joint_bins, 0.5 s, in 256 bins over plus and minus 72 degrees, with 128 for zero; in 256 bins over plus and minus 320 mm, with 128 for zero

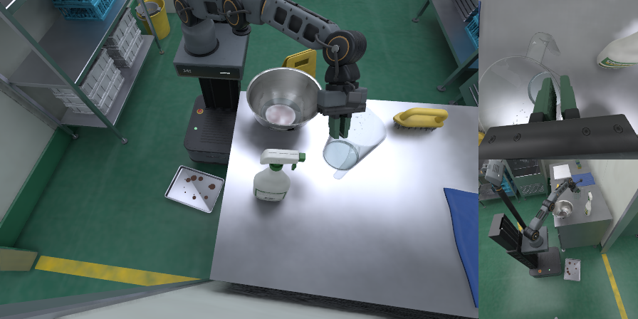R joints -48 63 26 -25 59 -136, 602 495 1077, 63 15 -76, 20 -98 -3, 10. Torso joints 500. Camera 941 308 1551, -45 -9 -89, -13 99 -4

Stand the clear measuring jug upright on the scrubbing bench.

133 139 129 136 115 120 1 128
